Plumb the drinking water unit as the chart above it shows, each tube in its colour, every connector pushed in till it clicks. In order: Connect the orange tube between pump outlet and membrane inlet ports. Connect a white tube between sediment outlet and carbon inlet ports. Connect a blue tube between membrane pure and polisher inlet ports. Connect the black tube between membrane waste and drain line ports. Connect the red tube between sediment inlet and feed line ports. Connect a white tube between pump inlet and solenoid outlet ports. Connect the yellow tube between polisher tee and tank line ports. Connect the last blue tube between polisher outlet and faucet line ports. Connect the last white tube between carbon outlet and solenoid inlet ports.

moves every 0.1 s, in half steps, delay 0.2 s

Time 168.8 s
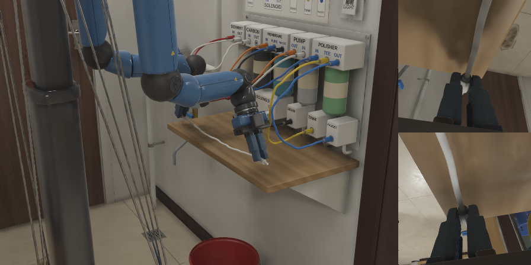C519 R540633572524587456588499547013e474567539 L480633680476586544413500451013e420567631

R439458456510480492500 L465496461505520491500
R442438463514472494500 L476498460501528488500
R450426486513468497500 L489498464497532487500
R461424514508466500500 L500496471495534486500
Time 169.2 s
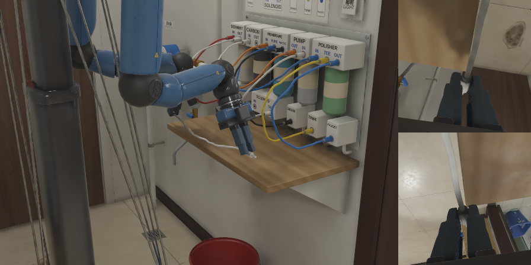C519 R529624564532588465582493557013e463566525 L474630673485586548408506461013e408566628

R471430538504466499500 L509498475494534490500
R477438554504466499500 L513498477496534493500
R480444565503466497500 L517498476498536493500
R482446572504466495500 L518496474498536493500
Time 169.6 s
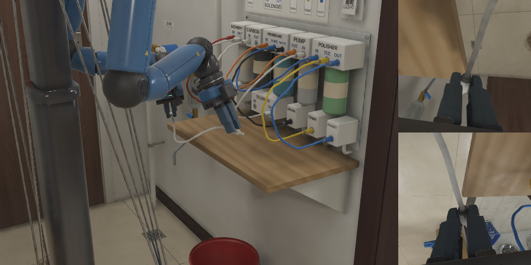C519 R520608568540589480565488575013e457562511 L474630666505588547402513486013e394564627

R484448574504466495500 L522496473500536494500
R485448577504466495500 L526496474502536494500
R488448582504466495500 L532498476502536494500
R491450585502468494500 L537498477502536492500
